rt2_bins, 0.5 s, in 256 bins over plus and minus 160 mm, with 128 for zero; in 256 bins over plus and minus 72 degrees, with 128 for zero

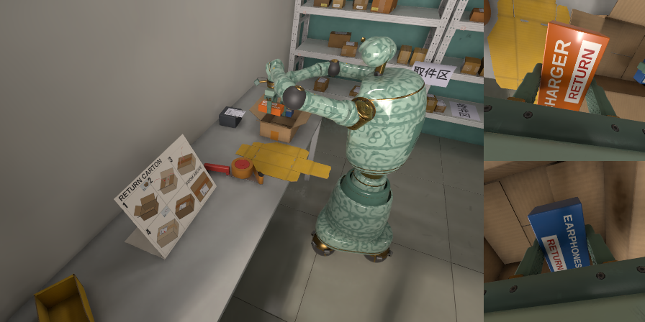R 567 22 854, -1 -1 -100, 22 -98 1, 54. L 515 271 1002, 2 -1 -100, 20 -98 1, 57. Base. Camera -177 1398 1725, 48 -61 -63, -79 -62 0

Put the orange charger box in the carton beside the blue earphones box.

0 128 128 82 128 128 128 135 128 128 128 128 128 128 129 128 128 128
